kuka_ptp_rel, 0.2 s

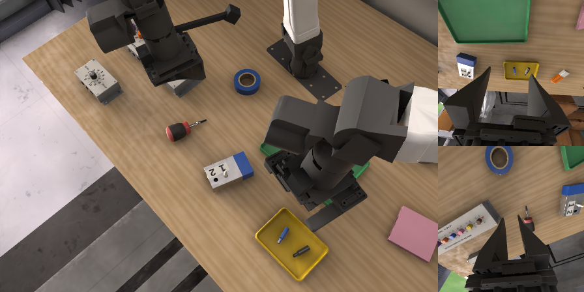R joints -17 10 95 80 87 -6, 302 -367 117, -8 9 -99, 19 98 7, 26. L joints 55 29 68 76 96 50, 275 -40 117, 16 -5 -99, 9 100 -3, 75. Camera 513 50 706, -22 -39 -90, -81 59 -6

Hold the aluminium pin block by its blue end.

R: PTP_REL {A1 0.95, A2 4.19, A3 -3.09, A4 1.90, A5 -2.39, A6 7.70}
L: PTP_REL {A1 2.27, A2 0.13, A3 0.78, A4 -3.94, A5 3.51, A6 0.91}
